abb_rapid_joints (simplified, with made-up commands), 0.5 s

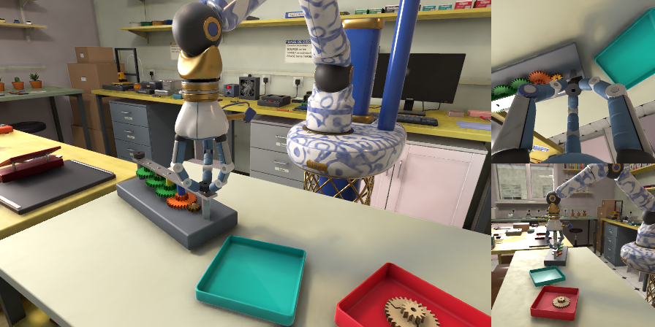R joints -3 42 -10 81 8 58 -41, 599 -33 110, -1 0 -100, 84 54 0, 21, tips 0 -18 145, 17 9 145, -16 9 146. Torso joints 567. Camera 945 296 327, -77 -53 -36, -57 82 1
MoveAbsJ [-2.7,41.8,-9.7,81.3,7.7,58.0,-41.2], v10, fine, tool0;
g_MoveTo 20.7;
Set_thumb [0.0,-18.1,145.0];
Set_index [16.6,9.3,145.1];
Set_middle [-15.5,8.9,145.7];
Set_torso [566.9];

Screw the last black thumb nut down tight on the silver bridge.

MoveAbsJ [-11.4,43.4,-23.3,81.7,18.5,58.9,15.1], v150, fine, tool0;
g_MoveTo 6.0;
Set_thumb [0.0,-9.5,141.4];
Set_index [6.7,5.1,141.1];
Set_middle [-2.6,1.2,139.5];
